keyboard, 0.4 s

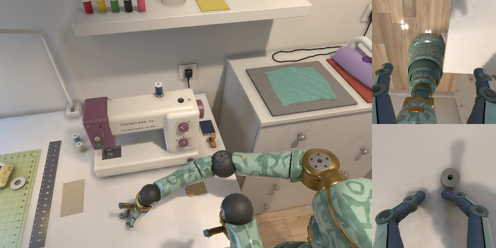R -201 912 389, -54 84 -10, -18 0 98, 17, tips 0 -15 95, 0 13 95. L 109 701 247, 0 100 0, -19 0 98, 83, tips 0 50 96, 0 -49 97. Camera 922, 0 73 68, 100 0 0

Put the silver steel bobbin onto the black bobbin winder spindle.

R> d1 r10 w1 z23 thumb 0 -4 0 index 0 5 0
